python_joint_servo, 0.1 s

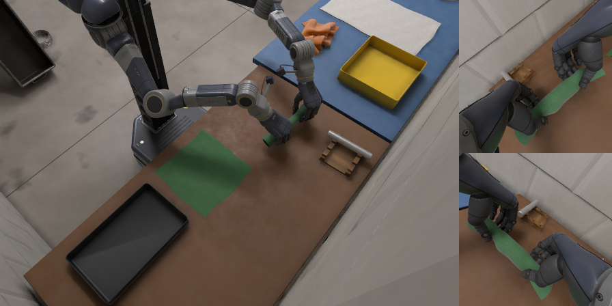R joints 5 67 -49 52 39 -64 25, 700 -13 911, 0 18 -98, 98 19 3, 22, tips 22 20 126, 23 60 126, 2 55 128, -13 50 123, -28 49 109. L joints 22 77 -74 51 73 -54 10, 707 103 908, -3 -17 -98, -95 31 -3, 21, tips 21 -21 125, 22 -61 126, 4 -55 127, -12 -52 122, -28 -50 110. Torso joints 534. Base. Camera 998 -641 1910, -33 39 -86, 75 66 0
right.servo_j([0.094, 1.174, -0.849, 0.903, 0.686, -1.117, 0.431])
right.gripper.move(0.022)
right.move_thumb(0.022, 0.020, 0.126)
right.move_index(0.023, 0.060, 0.126)
right.move_middle(0.002, 0.055, 0.128)
right.move_ring(-0.013, 0.050, 0.123)
right.move_little(-0.028, 0.049, 0.109)
left.servo_j([0.383, 1.349, -1.295, 0.885, 1.280, -0.939, 0.183])
left.gripper.move(0.021)
left.move_thumb(0.021, -0.021, 0.125)
left.move_index(0.022, -0.061, 0.126)
left.move_middle(0.004, -0.055, 0.127)
left.move_ring(-0.012, -0.052, 0.122)
left.move_little(-0.028, -0.050, 0.110)
torso.move(0.534)
base.move(0.000, 0.000, 0.000)

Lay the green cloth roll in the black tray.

right.servo_j([0.134, 1.218, -0.853, 0.967, 0.723, -1.193, 0.441])
right.gripper.move(0.007)
right.move_thumb(0.020, 0.066, 0.109)
right.move_index(0.020, 0.038, 0.117)
right.move_middle(0.005, 0.038, 0.120)
right.move_ring(-0.011, 0.044, 0.120)
left.servo_j([0.378, 1.404, -1.277, 0.932, 1.279, -0.998, 0.244])
left.gripper.move(0.007)
left.move_thumb(0.020, -0.063, 0.110)
left.move_index(0.020, -0.038, 0.117)
left.move_middle(0.005, -0.039, 0.120)
left.move_ring(-0.012, -0.046, 0.119)
